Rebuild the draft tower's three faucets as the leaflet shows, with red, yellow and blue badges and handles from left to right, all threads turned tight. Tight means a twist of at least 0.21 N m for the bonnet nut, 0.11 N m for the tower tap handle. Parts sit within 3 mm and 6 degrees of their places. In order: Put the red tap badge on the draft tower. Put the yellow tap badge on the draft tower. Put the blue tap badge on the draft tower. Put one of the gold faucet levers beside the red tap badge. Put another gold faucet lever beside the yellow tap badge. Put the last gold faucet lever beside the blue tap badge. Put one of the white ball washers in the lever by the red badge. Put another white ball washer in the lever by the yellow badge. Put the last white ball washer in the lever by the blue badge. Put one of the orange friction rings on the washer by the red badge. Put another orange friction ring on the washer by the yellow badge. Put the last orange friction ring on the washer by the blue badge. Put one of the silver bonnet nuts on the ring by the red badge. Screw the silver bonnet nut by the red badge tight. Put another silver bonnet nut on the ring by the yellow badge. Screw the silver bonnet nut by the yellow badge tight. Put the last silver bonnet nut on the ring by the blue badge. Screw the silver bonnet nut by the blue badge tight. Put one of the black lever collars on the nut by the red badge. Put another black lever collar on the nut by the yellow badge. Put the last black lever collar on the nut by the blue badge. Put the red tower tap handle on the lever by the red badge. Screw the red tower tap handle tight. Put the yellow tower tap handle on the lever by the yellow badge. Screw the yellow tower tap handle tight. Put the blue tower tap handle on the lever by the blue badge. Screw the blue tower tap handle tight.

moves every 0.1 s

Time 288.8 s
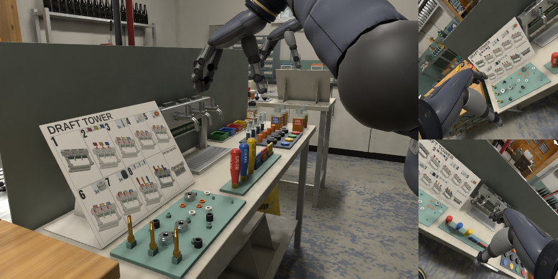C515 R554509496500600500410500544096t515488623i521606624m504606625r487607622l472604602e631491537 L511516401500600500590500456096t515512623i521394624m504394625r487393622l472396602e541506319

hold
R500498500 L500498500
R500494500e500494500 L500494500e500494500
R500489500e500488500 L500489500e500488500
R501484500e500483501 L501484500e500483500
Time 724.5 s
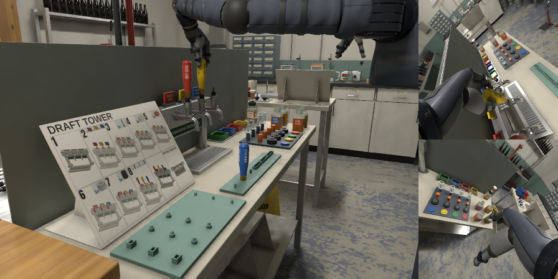C515 R659503616500600500435500576096t515488623i521606624m504606625r487607622l472604602e750479578 L494510552499600498456498410024t516474624i524435625m506435625r490459557l478460552e521477470

Lt500501500i500499500m500499500r500500501l500500501
L499500501500487500500t500501500i500498500m500498500r500501501l500501501e496498487
L499500501499465500500t500502500i500496500m500496500
L500500499500453499500t499502500i500496500m500495500
L500499499501451500500t499503499i500495500m500495500r500500502l501500502
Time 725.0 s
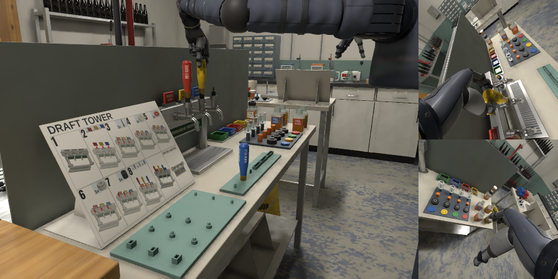C515 R659503616500600500435500576096t515488623i521606624m504606625r487607622l472604602e750479578 L494510553499600497472497404031t516478625i524432625m506432625r490459557l478460552e519476462

L500499499501452500500i500496500m500496500r500502503e498490473
L501499500500453500500t499501500r500500505l501501505
L501500501500453500500r500500504
L500501501500451500500i500499500l500500504e501496507
L499500500500448500500t500496500i500502500m501503500r499500504l500500503
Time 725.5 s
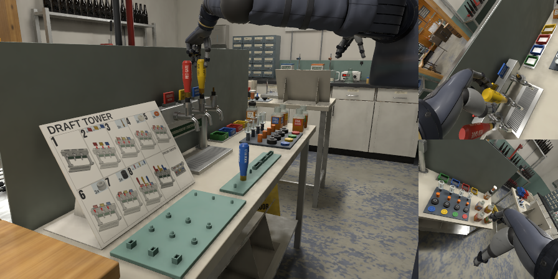C515 R659503616500600500435500576096t515488623i521606624m504606625r487607622l472604602e750479578 L494510553502600498564497423038t515480624i524427625m506427625r491460563l479461558e519472455

L499499499500446500500t500495500i500504500m501504500
L500499500500444500500t500495500m500504500
L501500500499444500500t500496500i500504500m500505500
L501500500499446500500t500501500i500504500m500505500
L501500500499464500500t500501500i500504500m500505500
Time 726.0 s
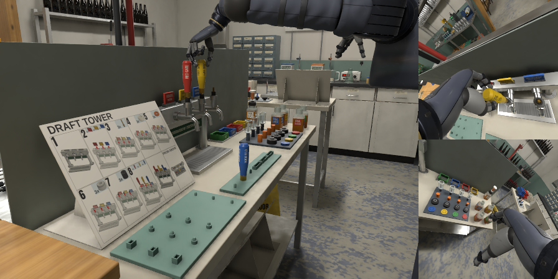C515 R659503616500600500435500576096t515488623i521606624m504606625r487607622l472604602e750479578 L494509552502600501600498502028t515476625i524432625m506432625r490460566l479461560e522470474

Li500504500m500499500
L501500498499497499500t500496499i499500500m500502499
Lt501489498i499503499m500505498r500499498l500500498
L501500499499501500500t501487497i499504498m499507497r500500497l501500497
L501500500500512500500i499506498m499507498e496498489
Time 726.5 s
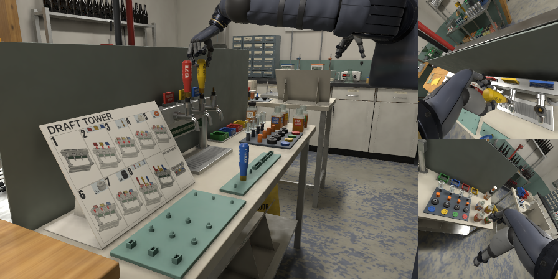C515 R659503616500600500435500576096t515488623i521606624m504606625r487607622l472604602e750479578 L494509552502600501597498524026t515474624i524434625m506433625r490460564l479461558e524470478

L501500500500526499500r500500497l501499497
L500500499500539499500t500490498m500506498r500500497
L500500499500548500500r500500497l500500498e492505461
L500500500501552500500t500488498i499507499m500507498r500500497l500500498
L501500500501553499500t499486497l500500498
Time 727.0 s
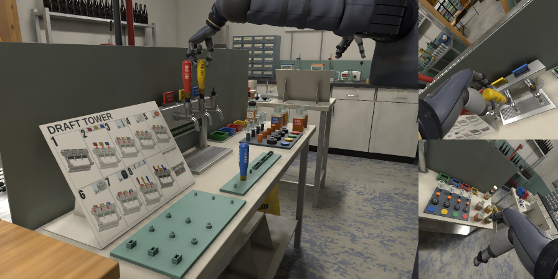C515 R659503616500600500435500576096t515488623i521606624m504606625r487607622l472604602e750479578 L494509552502600499589497454025t516474624i524434625m506434625r490460560l479460554e520471461

L501501500500551499500t499484496i499508498m500508497r500499497l500499498e497509476
L500501500501549500500t500485496l500499498
L500501501501548500500
L500501501501548499500r500499499l500499499
L500501501500548499500
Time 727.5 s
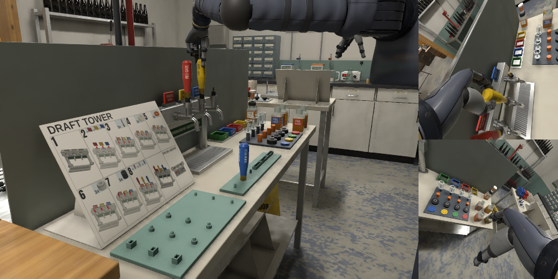C515 R659503616500600500435500576096t515488623i521606624m504606625r487607622l472604602e750478578 L494509552501600497518497402025t515474624i524434625m506434625r490459557l478459552e519476456

L500501501500549500500
L501500501501547500500r500499499l500500499
L501500501501541500500
L501500501500530500500t500491498i500504499m500504499
L501500501500516500500t500499500i500501500m500501500r500501501l500500501
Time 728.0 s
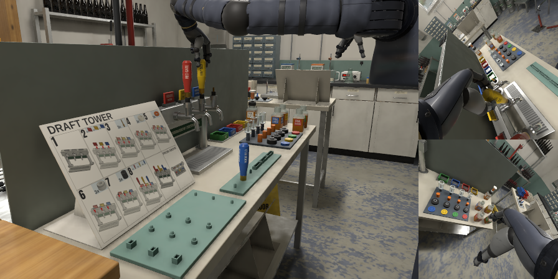C515 R659503616500600500435500576096t515488623i521606624m504606625r487607622l472604602e750478578 L494510552499600498445498416025t515475624i524435625m506434625r490458556l478459551e521478472

L501500501499504500500t500501500i500498500m500498500
L500500500499494500500t500502500i500497500m500497500e499498494
L500500500499481500500t500502500i500496500m500495500
L499500500500464501500t500503499i500495500m500495500r500500502l501500501
L499500499500454501500i500495500m500496500e493499457
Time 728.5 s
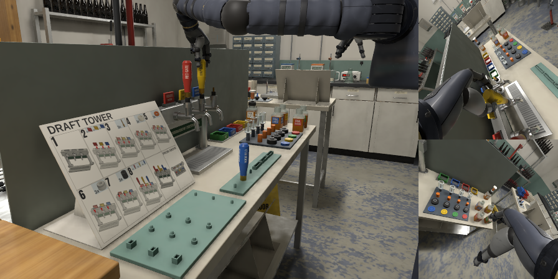C515 R659503616500600500435500576096t515488623i521606624m504606625r487607622l472604602e750479578 L494510553499600497466497406035t515479625i524430625m506429625r490459558l478459552e520478466

L500500498500451500500t500501500r500501506l501502503
L500499499501451500500l500501503
L500500500501452500500t500499500r500500503l501502504e500488484
L500500501500452500500t500499500r500500502l501502503e500494499
L500500501500449500500r500500502l501501503
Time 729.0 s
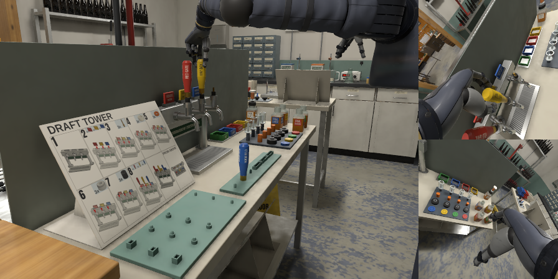C515 R659503616500600500435500576096t515488623i521606624m504606625r487607622l472604602e750479578 L494510552502600497552497415038t515480624i524427625m506427625r490460564l479461557e519474454

L500500500500446500500t500498500i500501500m500501500r500500503l500500503
L500500499500445500500t500495500i500504500m500505500
L500499500500445500500r500500501
L500500500499448500500t500496500i500504500m500505500
L500500500499454500500t500496500i500504500m500505500e510495539
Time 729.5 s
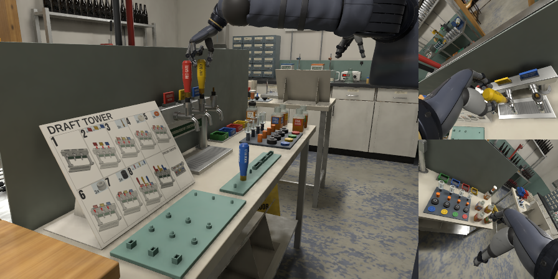C515 R659503616500600500435500576096t515488623i521606624m504606625r487607622l472604602e750479578 L494510552503600501600498495029t515476624i524431625m506432625r490460566l479461560e521472470

L501500500499469500500t500501500i500504500m500505500
L501500499499486500500i500504500m500499500
L501501499499505499500t501497499i499500500m500502499
L501501499499522499500t501490498i499502499m500505498r500500498l500499499
L500500499499537500500t501486497i499505498m500508497r500500497l501500497
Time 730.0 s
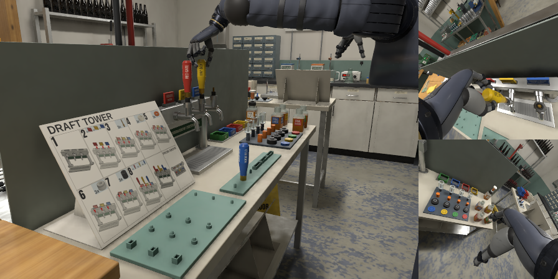C515 R659503616500600500435500576096t515488623i521606624m504606625r487607622l472604602e750479578 L494510552503600500600497509027t515474624i523433625m506433625r490460566l479461560e522471474

L500500500500546500500i499506498r500500497l501500497e492501462
L500500500500551499500t500486497i499507499m500508498r500500497l501500497
L500500500500553499500t500484496i499507498m500508497r500500497l501500497
L500500500501553499500t500483496i499508498m500509497r500500497
L500500500501551499500r500500497l500500498
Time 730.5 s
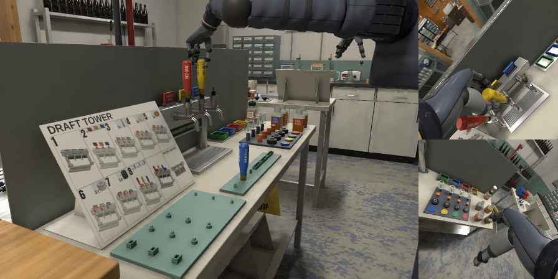C515 R659503616500600500435500576096t515488623i521606624m504606625r487607622l472604602e750479578 L494510552502600497568497426025t516474624i523434625m506434625r491460561l480461555e519475457

L500500501501550500500r500500497l500500498
L500500501501549500500e500506504
L500500501501549499500r499499498l500499498
L500500501501549499500
L501500501501547500500
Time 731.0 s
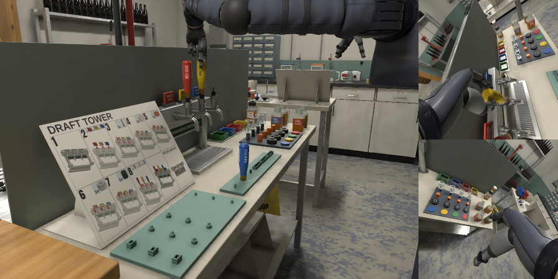C515 R659503616500600500435500576096t515488623i521606624m504606625r487607622l472604602e750479578 L494510552500600497493497400025t516474624i523434625m506434625r490460558l479460552e519478461

L501500502501542500500t499483495r500499499l500499499
L501500502500532500500t499490497i500504499m500505498
L501500502500517500500t500498500i500501500m500501500r500500501l500500501
L501500501500499500500t500501500i500498500m500498500r500501501l500501501
L500500501499475500500t500501500i500497500m500497500e495502472
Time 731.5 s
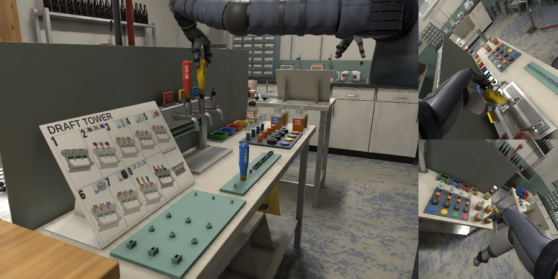C515 R659503616500600500435500576096t515488623i521606624m504606625r487607622l472604602e750479578 L494510553499600499444498417028t516477625i524434625m506434625r490459558l478460552e522478473

L499500500499457500500t500502500i500495500m500495500
L500500499500451500500t500503499i500494500m500494500r500500501l501500501
L500500499501451500500r500500503l500500503
L500499500501451500500r500501504l500501503e499490477
L500499500500451500500t499500500
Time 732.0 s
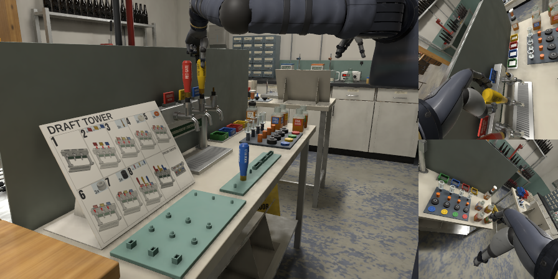C515 R659503616500600500435500576096t515488623i521606624m504606625r487607622l472604602e750479578 L494510553501600497525497403039t515480624i524427625m506427625r490460561l478460555e519477455

L500500500500450500500t500499500r500499504l500500502e500497502
R499500500 L500499499500447500500m500501500r500499504l501500504
L499501498500444500500t500496500i500504500m500505500r500499504
L499500499500443500500
L500500500499444500500t500496500m500505500
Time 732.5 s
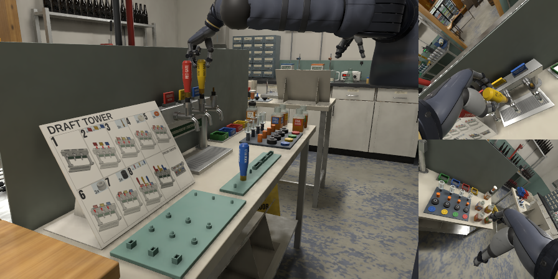C515 R659503616500600500435500576096t515488623i521606624m504606625r487607622l472604602e750479578 L493510552503600500594497466032t515477624i524430625m506431625r490460566l479461559e520474463

R501500501 L501500501499444500500t500497500i500504500m500505500e511493548
L502500501499458500500t500497500m500505500
L501499500499480500500t500502501i500503501m500501500
Lt501500500i500499500m500502499
Lt501493499i500502500m500505498r500500499l500500499
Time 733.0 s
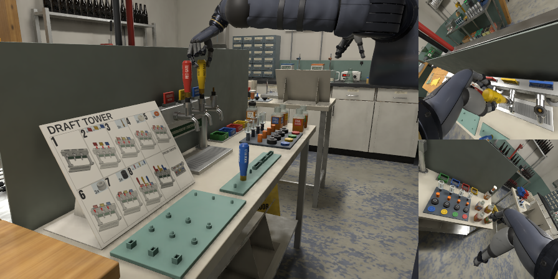C515 R659503616500600500435500576096t515488623i521606624m504606625r487607622l472604602e750479578 L493510552502600501597498524029t515477625i524433626m506433626r490459566l479461559e523473477

Lt501486497i499505498m500508497r500500497l500500497
Lt501483496i499508498m500509497
L501500501499503500500r500500497l501499497
L501500500500514500500t501483496i499508498m499510497r500500497
L500500500500528500500r500500497l501499498
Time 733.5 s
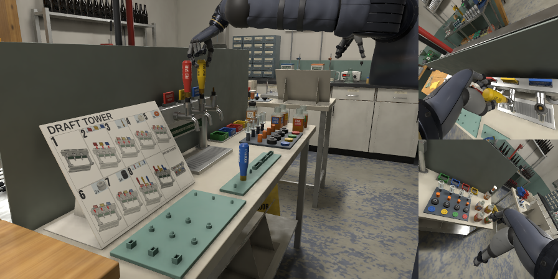C515 R659503616500600500435500576096t515488623i521606624m504606625r487607622l472604602e750479578 L494510552502600500598498520025t516474624i524434625m506434626r490459563l479460556e523473476

L500500501500541499500t501484496m500511496r500500497l500500498
L500501501500549499500r500500497l500500498e492505461
L501501501501552500500
L501501501501552500500r500499497l500499498
L501501502500552500500
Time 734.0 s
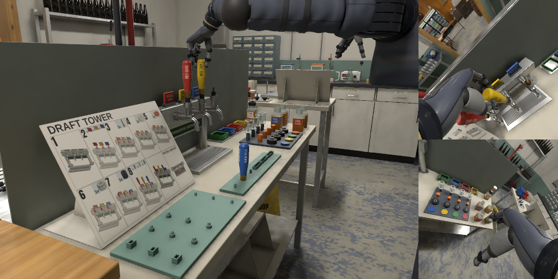C515 R659503616500600500435500576096t515488623i521606624m504606625r487607622l472604602e750479578 L494510552502600498576497435025t516474624i524434625m507435626r490459558l479460552e519476458

Re500501500 L501500502500551500500e499506488
L501500501501549499500r499499499l500499499
L501501501501548499500
L501501501500549500500
L502501501500550500500
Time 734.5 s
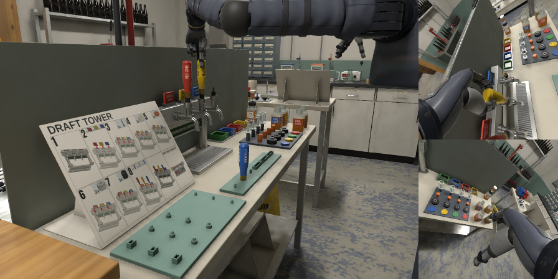C515 R659503616500600500435500576096t515488623i521606624m504606625r487607622l472604602e750479578 L494510553500600497495497400025t515475625i524435625m507435625r490458556l478458551e519480460

L502500501500546500500
L502500501501539500500t500484496i499506498m499508497r500499499
L502500501500526500500t500493498i500503499m500503499
L502500501500512500500t499500500i500499500m500499500r500501500
L501500501500500501500t500501500i500498500m501498500r500501500
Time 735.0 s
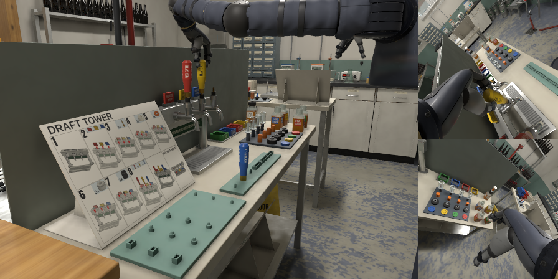C515 R659503616500600500435500576096t515488623i521606624m504606625r487607622l472604602e750479578 L494510553500600499441499419027t515477625i524435625m506435625r490458556l478458551e522479475

L500500500499491501500t500501500i500496500m500496500e496500489
L500501500499476500500t500502500i500495500m500495500
L499500500500460500500t500503499i500494500m500493500r500501502l500501501
L499500498500452500500r500501506l501502505e493500458
L500499498500451500500t500501500l500501504
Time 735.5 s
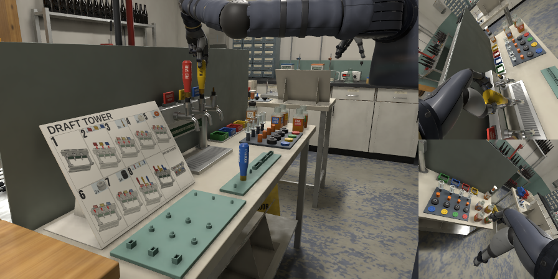C515 R659503616500600500435500576096t515488623i521606624m504606625r487607622l472604602e750479578 L494510553500600497480497402038t515481624i524428625m507428625r490459557l478459551e519480461

L501499499500451500500t500499500l500501502
L500500501500452500500r500500502l500501504
L500500501500451500500r500500502e500498501
L499500500500448500500r500500502l501500504
L499500500500446500500t500496500i500503500m500504500r500500503
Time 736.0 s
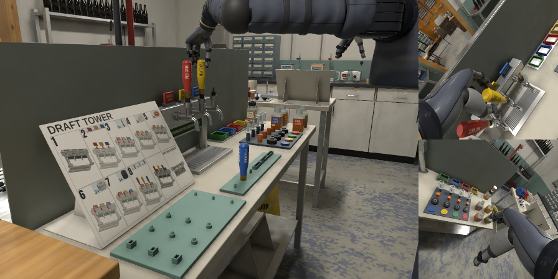C515 R659503616500600500435500576096t515488623i521606624m504606625r487607622l472604602e750479578 L494510553502600498564497423039t515480624i524427625m507426625r490460563l478461558e519477457

L500499500500445501500t500495500m500505500
L501500500499445501500i500503500m500505500
L501500500499450500500t500496500i500503501m500505500e509493540
L500500500499458500500t500497500i500503501m500505500
L500500499499474500500t500501500i500504500m500501499
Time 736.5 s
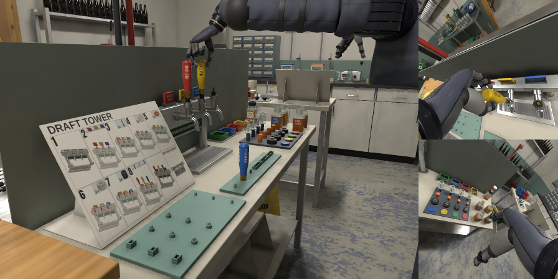C515 R659503616500600500435500576096t515488623i521606624m504606625r487607622l472604602e750478578 L494510553502600501600498508029t515475624i524431626m507432626r490460566l479461560e522474476

L501501498499491500500i500506500
R500499499 L501500499499511499500i500506500
L501500499499527499500t500496499i499502499m499503499
L501500500500540499500t501489498i499504498m499505499r500500498l500500498
Re500501500 L501500500500548500500t501484496i499507497m499508498r500500497e492503461
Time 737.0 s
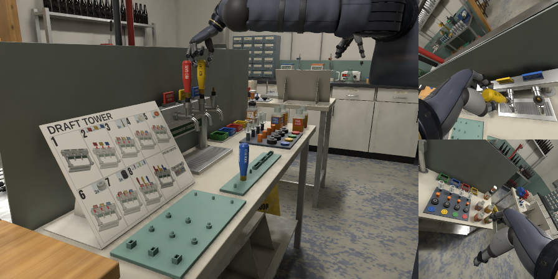C515 R659503616500600500435500576096t515488623i521606624m504606625r487607622l472604602e750478578 L494510553503600499599497488026t515475624i524434625m506433625r490460565l479460559e521476470

L501500500501552500500t501483496i499509497r500500497l501500497
L500500500501553499500m500508497r500500497
L500500501500553499500r500500497l501500498
L500500501501551500500r500500497l500500498
L500500501501550500500r500500497l500500498
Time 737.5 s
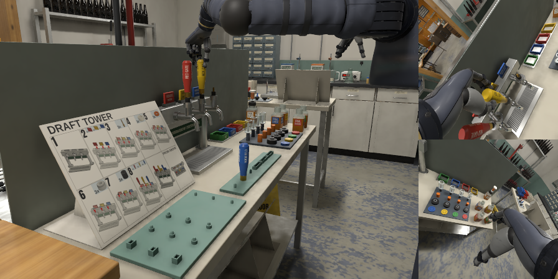C515 R659503616500600500435500576096t515488623i521606624m504606625r487607622l472604602e750479578 L494510553502600497556496417025t515474624i524435625m506434625r490460561l479460556e519479456

L500500501501550499500
L500500501501551499500t500484496r500499497l500499498e501501520
L500500501501551499500
L500500502501545500500
L501500502501538500500t500485496i499507498m500506498r500499499l500500499
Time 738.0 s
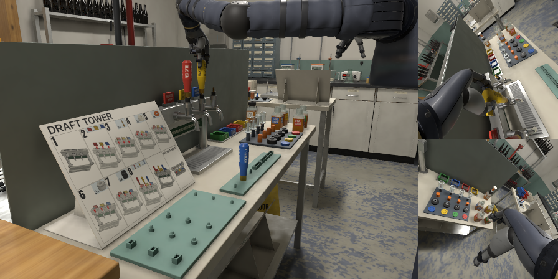C515 R659503616500600500435500576096t515488623i521606624m504606625r487607622l472604602e750479578 L494510552499600498462497408025t516475624i524436625m506434624r490459557l479459553e520480467

L501499502500526500500t500493498i499503499m500503499
Lt499500500i500499500m500499500r500500501l500500501
L500500502499489499500t499501500i500498500m500498500r500501501l500500501
L499500501500466500500t499502500i500497500m500496500
L499500499500454500500t499502499i500496500m500495500e492504454
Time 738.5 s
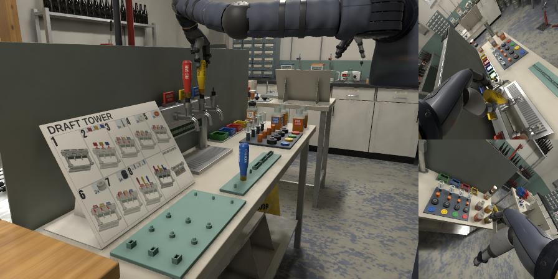C515 R659503616500600500435500576096t515488623i521606624m504606625r487607622l472604602e750479578 L494510553499600497462497408031t515479624i524434625m506432624r491459558l478459553e520481468

L500500498500451500500t500502500i500496500
L501499499500451500500
L501500501501451500500t500500501i500497500m500498500r500500502l500500502
L500500501501451500500t500499500i500497500r500502503l500500503
R499500500 L499500499500449500500m500499501r500500505l500500503e500499507
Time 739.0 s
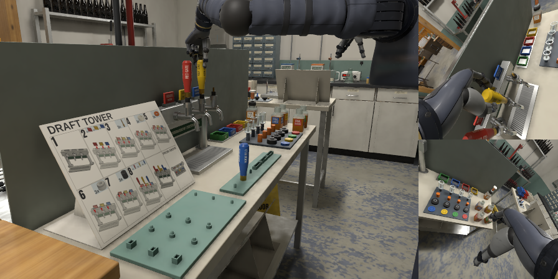C515 R659503616500600500435500576096t515488623i521606624m504606625r487607622l472604602e750479578 L494510553501600498548497412037t515480625i524428625m506428624r491460560l478460555e519479455

L499499499500446500500t500494500i500503501m500503501r499500507l501501505
L499500499500444500500
R500500501 L500499500500443500500t500495500i500505500m500505500
R501501501 L501500501499443500500t500500499i500507500m500505500
L501500501499448500500i500506500m500505500e512493547
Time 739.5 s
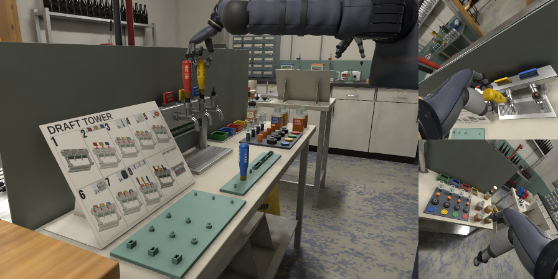C515 R659503616500600500435500576096t515488623i521606624m504606625r487607622l472604602e749479578 L493510552503600501599498484029t515476625i524432626m506432625r490460566l479461560e521478471

Re501498499 L501500500499467500500t500499500i499501500m500501500
R500499500 L501500499499487500500t501492499i499503498m500503498r500500499l500500499
Lt501486497i499505498m500506497r500500497l500500497
Lt501482495i499508497m500509496
L501500499499502499500t501484496r500500497l501499497
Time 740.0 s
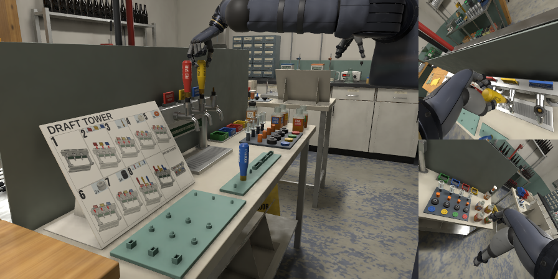C515 R659503616500600500435500576096t515488623i521606624m504606625r487607622l472604602e750479578 L494510553502600501597498524025t516473624i524435625m506433625r490460564l478460557e523475478

L501500499499513499500i498508498m500509497r500500497
L501500498500527499500r500500497l501499498
L501500498500541499500t500485496i499508498r500500497l500500498
L500500499500549500500
L500500499500552500500t499485496r500499497l500500498
